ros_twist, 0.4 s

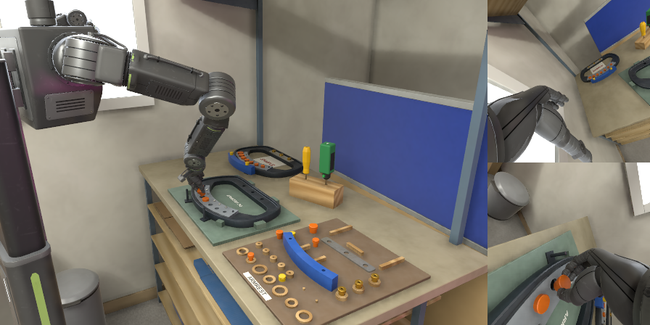R 461 -45 71, 40 -8 -91, 9 99 -5, 20, tips 12 24 105, 20 57 105, 5 56 105, -8 35 49, -18 34 44. L 383 401 488, 1 0 -100, -100 0 -1, 81, tips 13 10 103, 18 -89 104, 3 -90 105, -11 -90 102, -24 -88 86. Base. Camera -247 -1087 609, 62 71 -33, 74 -67 -2

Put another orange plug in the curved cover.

right_twist: {linear: {x: 0.006, y: -0.003, z: 0.005}, angular: {x: 0.10, y: 0.30, z: 0.00}}
right_gripper: {position: 0.005}
right_thumb: {thumb_x: 0.000, thumb_y: 0.000, thumb_z: 0.000}
right_index: {index_x: 0.000, index_y: 0.000, index_z: 0.000}
right_middle: {middle_x: 0.000, middle_y: 0.000, middle_z: 0.000}
right_ring: {ring_x: 0.000, ring_y: 0.000, ring_z: 0.000}
right_little: {little_x: 0.000, little_y: 0.000, little_z: 0.000}
left_twist: {linear: {x: 0.000, y: 0.000, z: 0.000}, angular: {x: 0.00, y: 0.00, z: 0.00}}
left_gripper: {position: 0.081}
left_thumb: {thumb_x: 0.000, thumb_y: 0.000, thumb_z: 0.000}
left_index: {index_x: 0.000, index_y: 0.000, index_z: 0.000}
left_middle: {middle_x: 0.000, middle_y: 0.000, middle_z: 0.000}
left_ring: {ring_x: 0.000, ring_y: 0.000, ring_z: 0.000}
left_little: {little_x: 0.000, little_y: 0.000, little_z: 0.000}
cmd_vel: {linear: {x: 0.000, y: 0.000}, angular: {z: 0.000}}
